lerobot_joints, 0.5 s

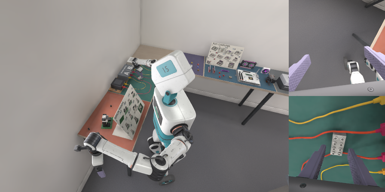R joints 95 100 -122 49 -92 71 -82, 93 -836 851, -27 -18 -95, 57 -82 -1, 52. L joints 124 35 -110 71 -64 99 -147, 532 256 1148, 0 0 -100, 0 -100 0, 128. Torso joints 386. Base. Camera 400 601 2029, -17 -67 -73, -98 21 4
{"right_j1.pos": 94.8, "right_j2.pos": 100.2, "right_j3.pos": -122.0, "right_j4.pos": 49.1, "right_j5.pos": -91.9, "right_j6.pos": 70.9, "right_j7.pos": -82.1, "right_grip.pos": 41, "left_j1.pos": 123.5, "left_j2.pos": 34.7, "left_j3.pos": -110.1, "left_j4.pos": 70.7, "left_j5.pos": -64.4, "left_j6.pos": 99.0, "left_j7.pos": -146.7, "left_grip.pos": 100, "t1.pos": 386.1, "forward.pos": 0.0, "left.pos": 0.0, "turn_left.pos": 0.0}

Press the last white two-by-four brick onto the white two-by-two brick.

{"right_j1.pos": 93.6, "right_j2.pos": 96.6, "right_j3.pos": -131.9, "right_j4.pos": 46.3, "right_j5.pos": -82.9, "right_j6.pos": 64.1, "right_j7.pos": -82.2, "right_grip.pos": 16, "left_j1.pos": 123.5, "left_j2.pos": 34.5, "left_j3.pos": -110.1, "left_j4.pos": 70.6, "left_j5.pos": -64.4, "left_j6.pos": 99.1, "left_j7.pos": -146.7, "left_grip.pos": 100, "t1.pos": 386.0, "forward.pos": -0.1, "left.pos": 0.0, "turn_left.pos": 0.0}
